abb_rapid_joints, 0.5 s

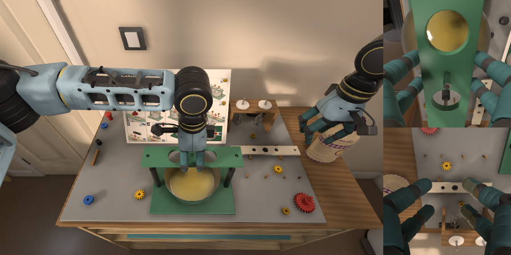R joints 97 75 -89 114 95 -97 -52, 422 -328 1123, 0 1 -100, -1 100 1, 33, tips 18 -25 131, 19 25 131, -19 25 131, -19 -24 131. L joints 96 19 -95 107 94 -85 -93, 385 -2 1074, 1 0 -100, 100 0 1, 54, tips 19 35 131, 19 -35 131, -19 -35 131, -19 35 131. Torso joints 804. Base. Head 0 50. Camera 130 -1 1499, 64 0 -77, 0 -100 0
T_ROB_R: MoveAbsJ [97.4,75.4,-88.7,113.6,95.4,-96.6,-52.1], vmax, fine, tool0;
T_ROB_R: g_MoveTo 33.2;
T_ROB_R: Set_thumb [18.4,-24.6,130.8];
T_ROB_R: Set_index [18.6,24.8,131.2];
T_ROB_R: Set_middle [-18.6,24.5,130.9];
T_ROB_R: Set_ring [-18.6,-24.4,130.8];
T_ROB_L: MoveAbsJ [96.3,19.4,-95.3,106.8,94.1,-85.1,-93.1], vmax, fine, tool0;
T_ROB_L: g_MoveTo 53.7;
T_ROB_L: Set_thumb [18.6,34.8,130.6];
T_ROB_L: Set_index [18.6,-35.1,131.1];
T_ROB_L: Set_middle [-18.6,-35.0,131.1];
T_ROB_L: Set_ring [-18.6,34.9,130.8];
Set_torso [803.8];
Set_base [0.0,0.0,0.0];
Set_head [0.1,50.0];

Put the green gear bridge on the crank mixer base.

T_ROB_R: g_MoveTo 33.5;
T_ROB_R: Set_thumb [18.4,-25.4,130.9];
T_ROB_R: Set_index [18.6,24.9,131.1];
T_ROB_R: Set_middle [-18.6,24.6,130.8];
T_ROB_R: Set_ring [-18.6,-24.0,130.9];
T_ROB_L: MoveAbsJ [95.5,19.3,-95.9,106.8,93.4,-84.5,-93.1], vmax, fine, tool0;
T_ROB_L: g_MoveTo 39.0;
T_ROB_L: Set_thumb [18.6,16.1,127.0];
T_ROB_L: Set_index [18.6,-3.4,122.1];
T_ROB_L: Set_middle [-18.6,-4.6,122.7];
T_ROB_L: Set_ring [-18.6,3.4,121.8];
